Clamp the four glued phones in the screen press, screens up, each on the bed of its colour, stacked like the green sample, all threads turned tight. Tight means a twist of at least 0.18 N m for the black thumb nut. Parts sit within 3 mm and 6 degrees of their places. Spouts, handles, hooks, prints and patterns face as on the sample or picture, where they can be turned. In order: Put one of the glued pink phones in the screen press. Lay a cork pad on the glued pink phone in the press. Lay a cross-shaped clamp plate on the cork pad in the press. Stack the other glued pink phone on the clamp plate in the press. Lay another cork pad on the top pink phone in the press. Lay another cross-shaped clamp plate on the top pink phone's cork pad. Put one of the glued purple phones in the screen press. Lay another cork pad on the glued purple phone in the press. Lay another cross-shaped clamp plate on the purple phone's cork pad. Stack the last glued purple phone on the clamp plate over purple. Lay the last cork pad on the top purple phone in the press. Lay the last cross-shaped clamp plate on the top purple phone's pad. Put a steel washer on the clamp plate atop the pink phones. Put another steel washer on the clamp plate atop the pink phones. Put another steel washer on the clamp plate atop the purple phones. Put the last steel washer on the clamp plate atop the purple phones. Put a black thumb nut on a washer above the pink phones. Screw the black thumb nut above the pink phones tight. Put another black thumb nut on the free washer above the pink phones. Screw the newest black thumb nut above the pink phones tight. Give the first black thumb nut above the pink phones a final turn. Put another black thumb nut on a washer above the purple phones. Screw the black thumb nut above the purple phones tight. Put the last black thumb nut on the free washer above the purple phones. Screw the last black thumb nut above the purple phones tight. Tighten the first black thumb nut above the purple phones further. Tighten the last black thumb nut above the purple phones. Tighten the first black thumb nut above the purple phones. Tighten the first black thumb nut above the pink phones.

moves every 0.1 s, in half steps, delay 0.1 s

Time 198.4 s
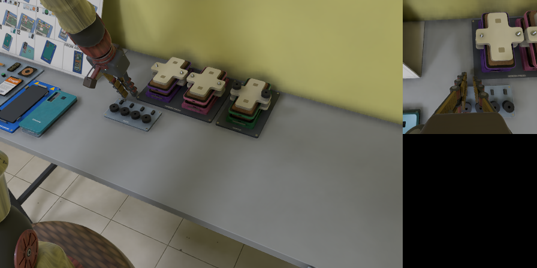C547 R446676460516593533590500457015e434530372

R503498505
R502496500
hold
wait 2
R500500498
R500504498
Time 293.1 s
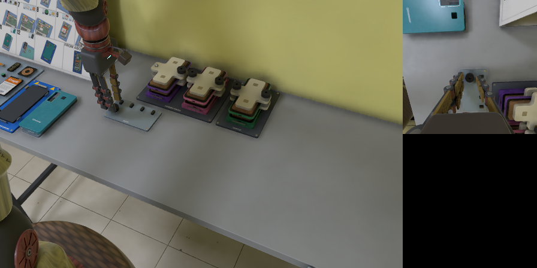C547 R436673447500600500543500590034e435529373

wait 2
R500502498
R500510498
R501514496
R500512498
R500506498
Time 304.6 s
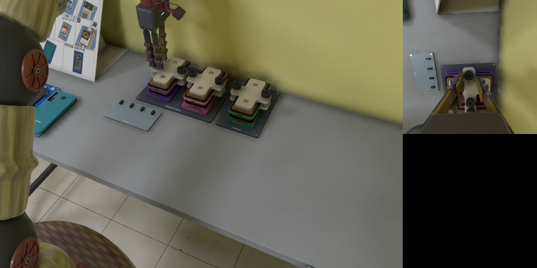C547 R468662481500600500543500590032e451544389

R463498511
R479498494
R513498476
R538494471
R540494486
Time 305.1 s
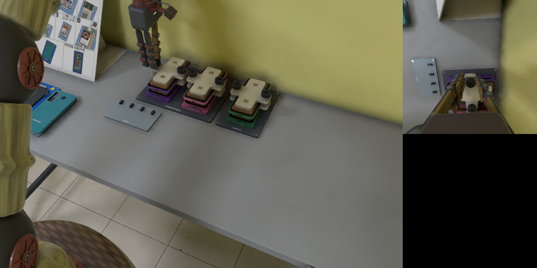C547 R464663481500600501543499590031e448544389

R517494506
R485496522
R465498522
R465498511
R479498494
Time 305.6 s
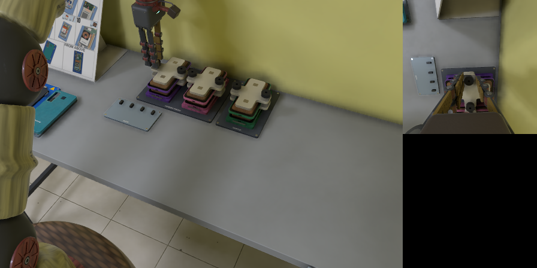C547 R464663483500600500543500590031e449546390

R513496476
R539494469
R538492475
hold
hold
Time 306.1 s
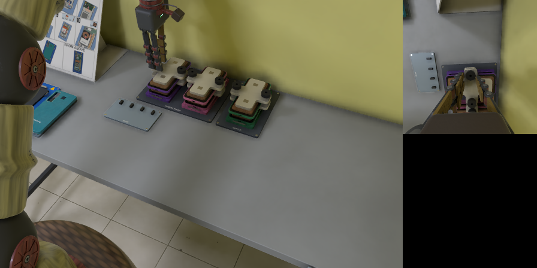C547 R468663479500600501543499590031e450543388

hold
hold
R500496508
R498496518
R483496523
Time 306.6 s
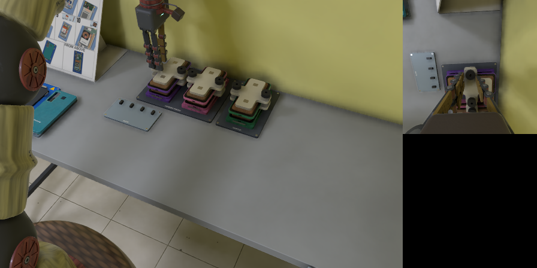C547 R468663480500600501543499590031e450543388

R468498518
R465498511
R479498494
R511496478
R538496471
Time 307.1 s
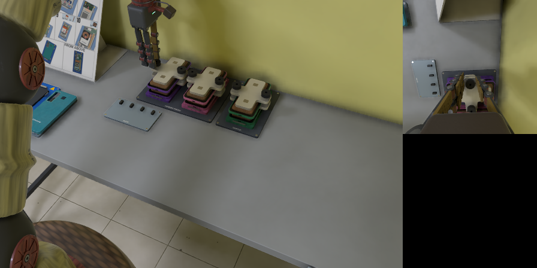C547 R462663483500600500543500590031e448545390

R542494484
R522494504
R487496522
R467498522
R475498511
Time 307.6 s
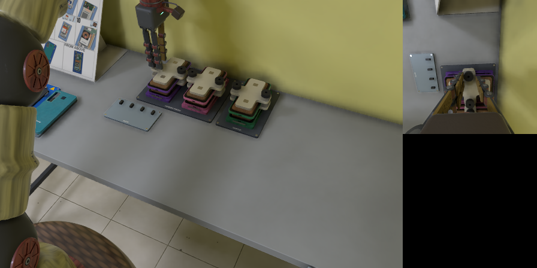C547 R467663482500600500543500590032e450545389

R495496495
R502496492
hold
hold
R499496496502500500486
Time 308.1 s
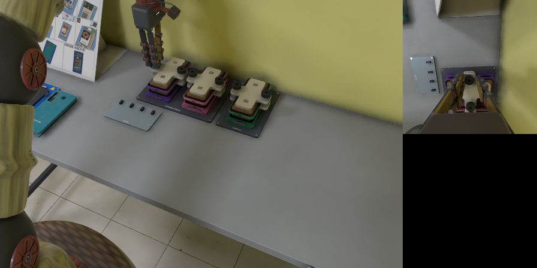C547 R465663482500600500543500590031e449545389

hold
hold
hold
hold
hold
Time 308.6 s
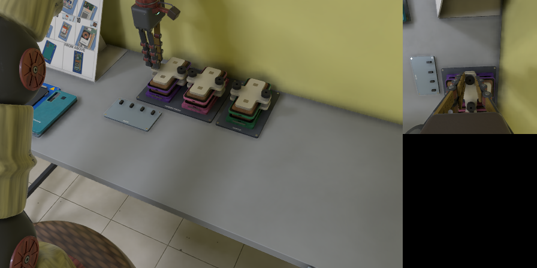C547 R465663481500600501543499590025e449545389

hold
hold
R502496498500508500500
R502496498500544500500
R502496498500586500500
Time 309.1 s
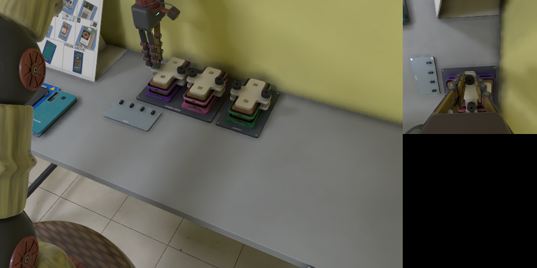C547 R465663481500600501546499589024e449545389

R502496498500614500500
R502496498502612500500
R502496498502576500500
hold
hold
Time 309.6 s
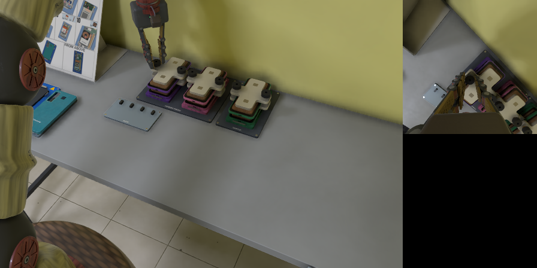C547 R465663481500600500593500536024e449545389

hold
R500496498500500500500
hold
hold
hold
R501496496500500500510
R501496496500500500508
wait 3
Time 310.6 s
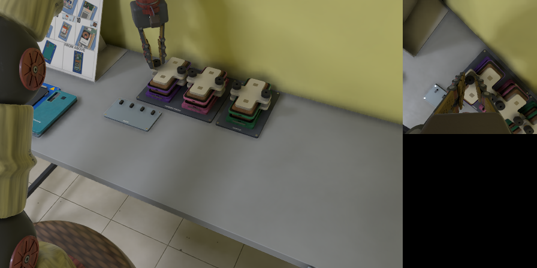C547 R465663481500600500594500534024e449545389

R500496498
R500492498
R502486498502502500500
R507478495
R523476486500492500500
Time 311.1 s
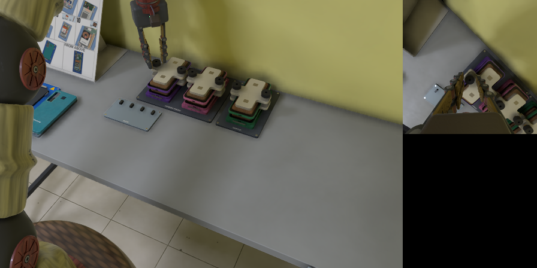C547 R465662481500600500594500533032e449544389

R537478481500474500500
R541488478500450500500
R539494479500434500500
R535496478500426500500
R533496480500424500500
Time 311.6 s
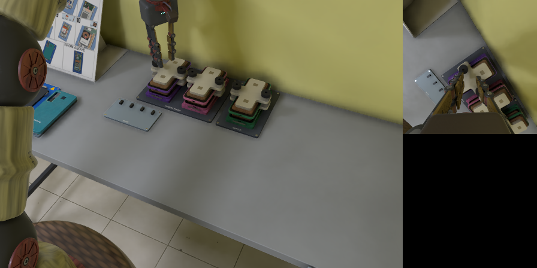C547 R472659478500600501584500554032e453541386

R535496480500424500500
R537500479500428500500
R539506477500442500500
R535512478500460500500
R521514488500480498500
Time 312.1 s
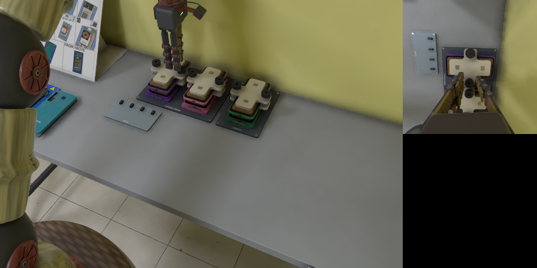C547 R481659474499600501536500593032e457540384

R505512495500492498500
R498506498
hold
hold
R501496496502500500484
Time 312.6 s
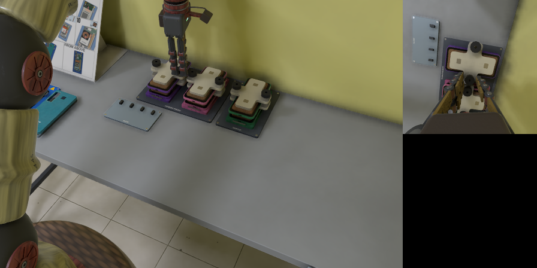C547 R484663472500600500523500597032e459541384

hold
hold
R500496498
hold
hold
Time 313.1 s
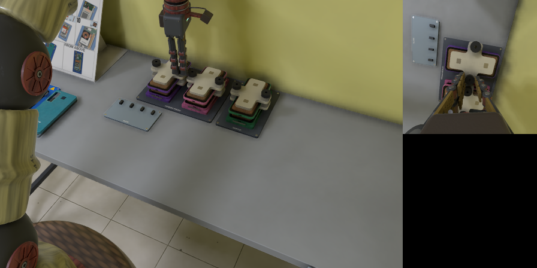C547 R485663472500600501523499597025e459541384

hold
hold
R500496498500502500500
R500496498500516500500
R500496498500534500500
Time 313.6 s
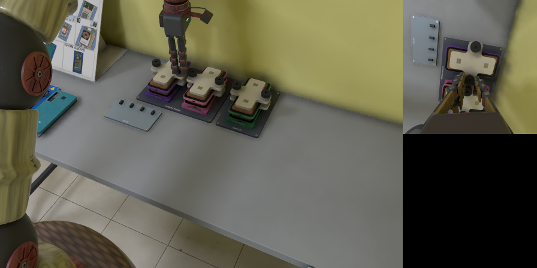C547 R485663472500600501523499597024e459541384

R500496498500546500500
R500496498500548500500
R500496498500548500500
R500496498500546500500
R500496498500532500500
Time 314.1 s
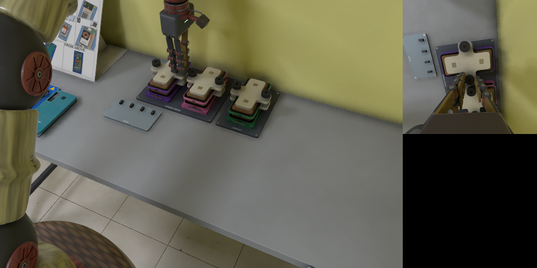C547 R485663472500600501555499584024e459541384

R500496498500516500500
hold
hold
R500496498500518500500
R500496498500536500500
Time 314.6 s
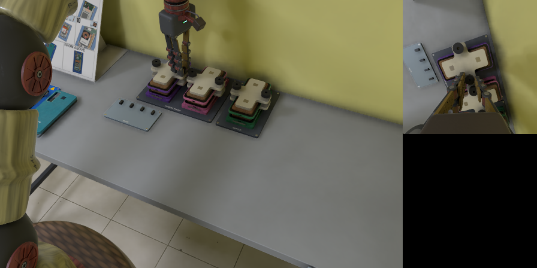C547 R485663472500600501566499575024e459541384

R500496498500546500500
R500496498500544500500
R500496498500528500500
R500496498500512500500
hold
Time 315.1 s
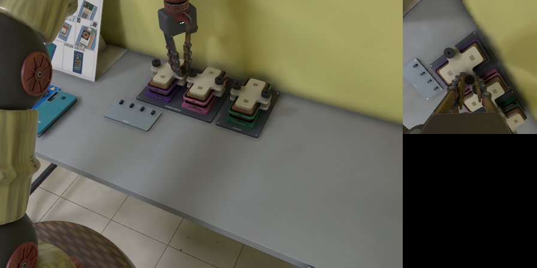C547 R485663472500600501586499552024e459541384

hold
R500496498500502500510
R500496498500502500508
hold
hold
hold
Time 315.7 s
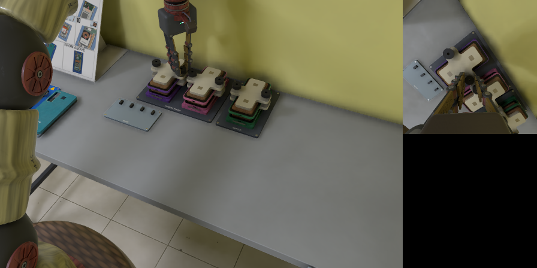C547 R485663472500600500586500550029e459541384

hold
R501494496
R501488496
R498480500502498500500
R480476506502490500500
R462478515500476500500
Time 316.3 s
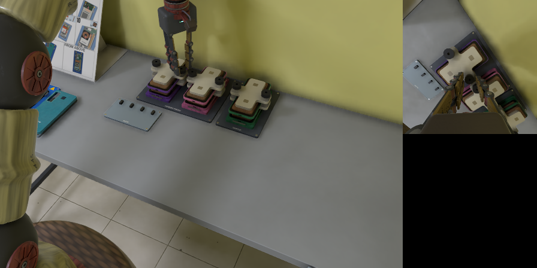C547 R485662472500600500586500550032e459541384

R451486523500454500500
R450492525500434500500
R453496521500424500500
R453498519500424500500
R453504519500436500500
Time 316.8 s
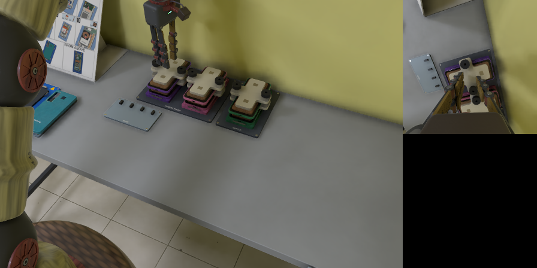C547 R474659478500600501558499582032e453541386

R456510518500452502500
R471516511500472502500
R489516504
hold
hold
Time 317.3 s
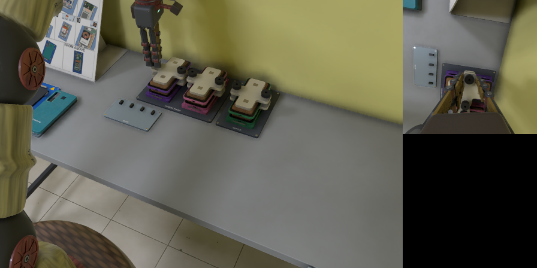C547 R465663482500600500525500597032e449545389

R501496496
hold
hold
hold
R501494496502500500484
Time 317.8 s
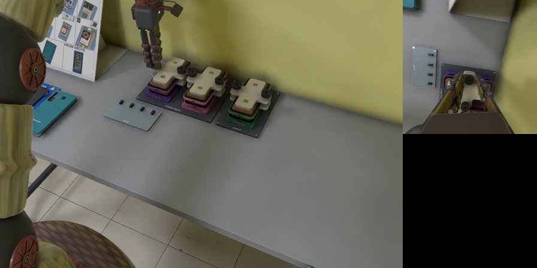C547 R465663482500600500525500597032e449545389

hold
hold
hold
R500498498
hold
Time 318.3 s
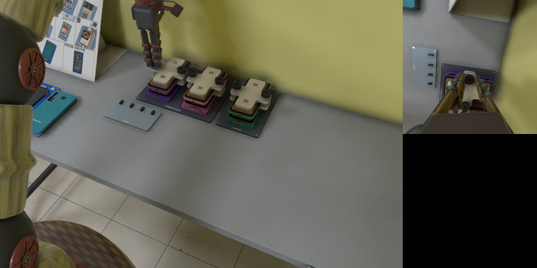C547 R465663482499600501525499597025e449545389

hold
hold
hold
hold
R500496498500506500500
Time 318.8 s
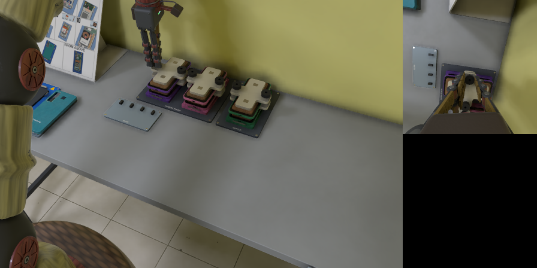C547 R465663482499600501525499597024e449545389

R500496498500540500500
R500496498500578500500
R500496498500600500500
R500496500500600498500
R500496500500568498500
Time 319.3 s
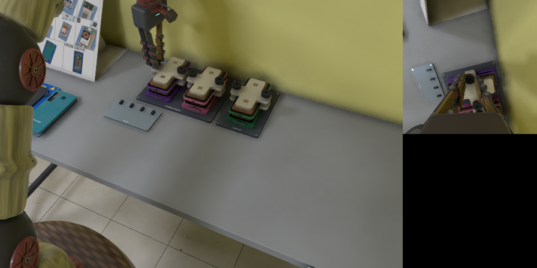C547 R465663481500600500567500574024e449545389

R500496500502534500500
hold
hold
R501496496500500500500
hold
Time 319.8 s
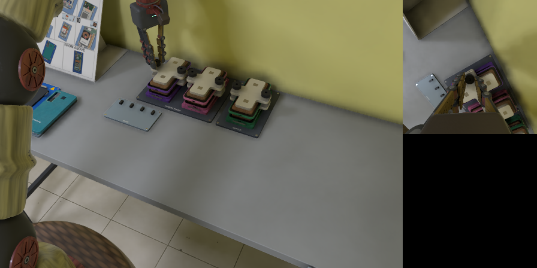C547 R465663481500600500580500560024e449545389

hold
hold
R500496498500500500510
R500496498500500500508
hold
hold
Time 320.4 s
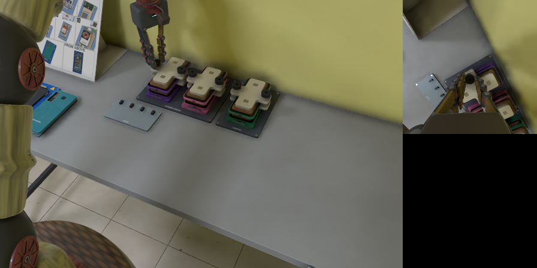C547 R465663481500600500580500560027e449545389

hold
hold
hold
R500490498502502500500
R500482498502504500500
R514476493502498500500
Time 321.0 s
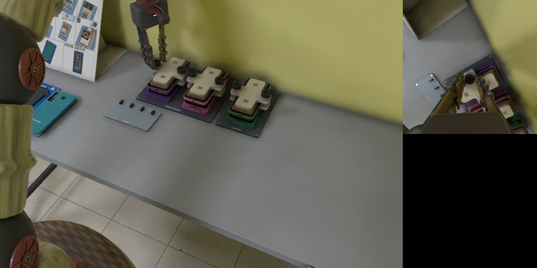C547 R465663481500600500580500560032e449545389

R532478482500488500500
R548484475500464500500
R550490473500442500500
R550494473500428500500
R548498473500426500500
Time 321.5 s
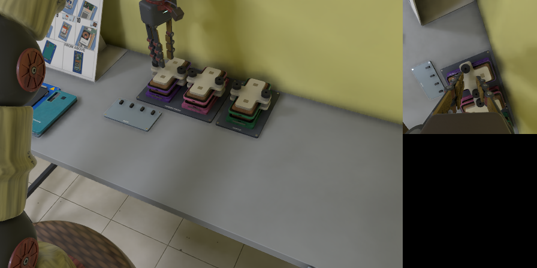C547 R472659478500600501571500571032e453541386

R548502473500436500500
R544508474500452500500
R530514482500472500500
R514516491
R503510496
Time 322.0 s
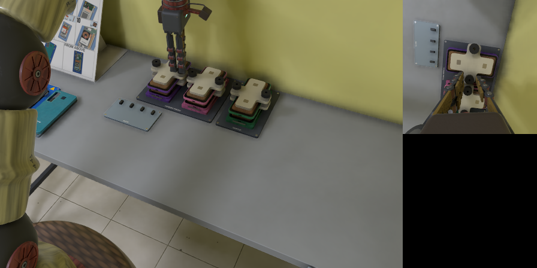C547 R484661472499600501524499597032e459541384

hold
hold
hold
hold
R501498496500500500484
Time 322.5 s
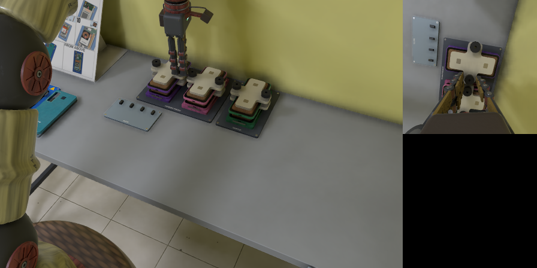C547 R484663472500600501523500597032e459541384

hold
hold
hold
hold
hold
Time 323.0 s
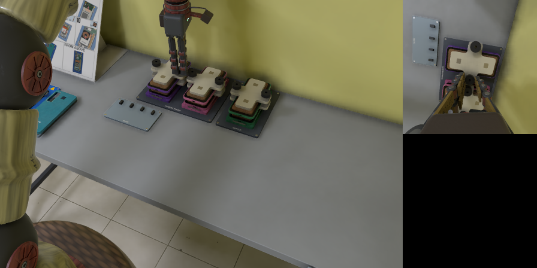C547 R485663472500600500523500597025e459542384

hold
hold
R498496498500506500500
R498496498500522500500
R498496498500536500500
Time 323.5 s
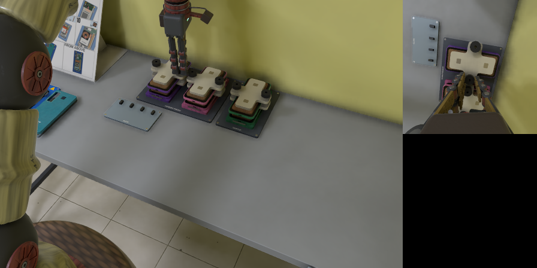C547 R485663472500600500525500597024e459542384

R500496498500542500500
R500496498500536500500
R500496498500522500500
hold
hold
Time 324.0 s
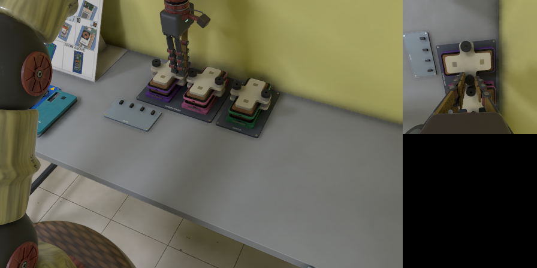C547 R485663472500600500548500588024e459542384

R498496498500502500510
R498496498500502500508
hold
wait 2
R501496496
hold
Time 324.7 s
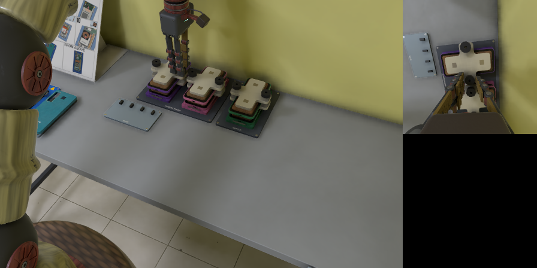C547 R484663472500600500549500587031e459542384

R503488496
R503480496
R521474488502494500500
R544478474502486500500
R564484464500462500500
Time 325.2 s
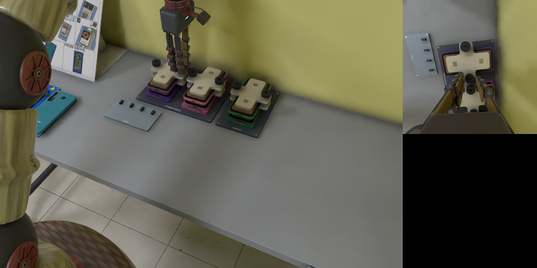C547 R485660472500600501548500588032e459540383

R571492461500436500500
R571496463500420500500
R569498463500416500500
R566500464500428498500
R564506464500448498500
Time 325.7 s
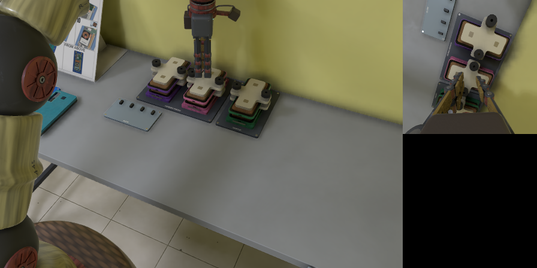C547 R502659464499600501498499600032e467538378

R546512475500472498500
R521518486
R503514496500498500500
hold
hold
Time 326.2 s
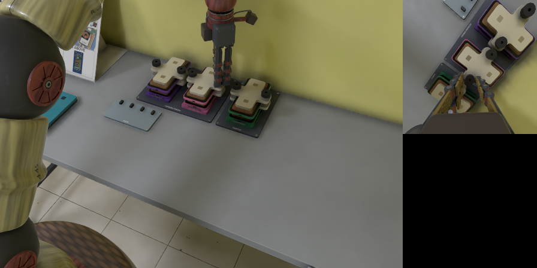C547 R512662459500600501474499596032e472540377

hold
hold
R501496496500500500484
hold
R500496498
hold
